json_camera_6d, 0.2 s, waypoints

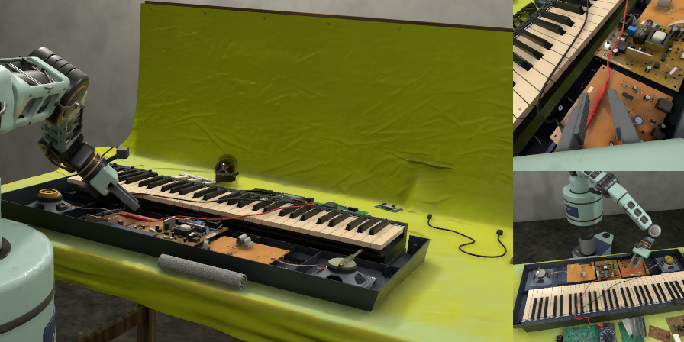R -271 84 1781, 69 65 33, 22 24 -94, 26. Camera 1315, 6 -97 -23
{"arm": {"position": [-0.271, 0.084, 1.781], "rotation": [0.693, -0.720, -0.021, 0.222, 0.241, -0.945], "gripper": 0.026}}

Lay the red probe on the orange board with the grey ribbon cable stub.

{"arm": {"position": [-0.263, 0.103, 1.790], "rotation": [0.690, -0.724, -0.014, 0.233, 0.241, -0.942], "gripper": 0.026}}
